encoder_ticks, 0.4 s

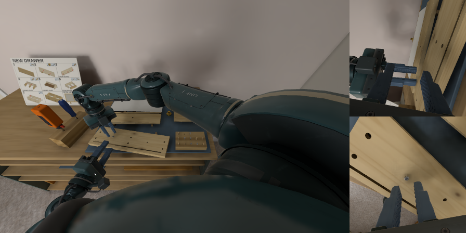R joints 82 0 -100 40 -82 86 34, 556 -35 79, -18 -1 -98, 9 -100 -1, 20. L joints 30 40 -70 108 -62 -13 15, 461 2 106, 64 -76 -9, -5 7 -100, 41. Torso joints 469. Base. Head -40 46. Camera 91 -52 548, 53 -45 -72, -64 -77 0
2980,2047,916,2501,1119,3023,2436,20,2386,2507,1252,3271,1341,1899,2216,41,469,0,0,2048,1594,2571

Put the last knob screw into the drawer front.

2982,2049,916,2507,1121,3025,2439,20,2392,2508,1244,3271,1336,1894,2226,41,469,0,0,2048,1595,2571
